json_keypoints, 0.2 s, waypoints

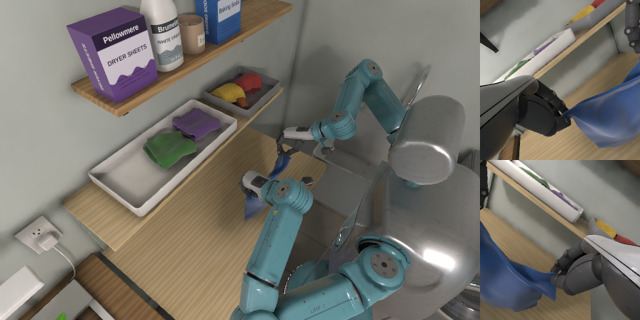R 436 -16 1127, 18 18 -97, 98 4 19, 0, tips 14 44 122, 22 56 125, 4 54 124. L 437 183 1126, 17 -17 -97, -98 11 -19, 0, tips 15 -40 123, 21 -55 125, 4 -55 124. Base. Camera 229 590 1787, 36 -56 -75, -82 -57 3
{"right": {"points": [414.0, -36.6, 1243.0, 426.1, -16.0, 1125.0, 445.7, -15.2, 1128.9], "thumb": [14.4, 43.8, 122.3], "index": [22.3, 56.2, 125.2], "middle": [4.4, 54.2, 123.9]}, "left": {"points": [416.7, 203.8, 1242.7, 427.3, 184.6, 1124.3, 446.8, 182.4, 1128.1], "thumb": [15.5, -39.9, 123.4], "index": [21.5, -54.6, 124.9], "middle": [3.8, -55.2, 124.2]}, "base": [0.0, 0.0, 0.000]}

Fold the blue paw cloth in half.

{"right": {"points": [413.9, -36.6, 1243.1, 426.1, -16.0, 1125.1, 445.7, -15.2, 1128.9], "thumb": [17.6, 57.1, 116.6], "index": [20.3, 44.4, 120.2], "middle": [4.6, 51.8, 122.8]}, "left": {"points": [416.7, 203.8, 1242.8, 427.3, 184.6, 1124.4, 446.8, 182.4, 1128.2], "thumb": [17.4, -56.8, 116.1], "index": [20.3, -43.3, 120.0], "middle": [4.2, -50.4, 121.9]}}
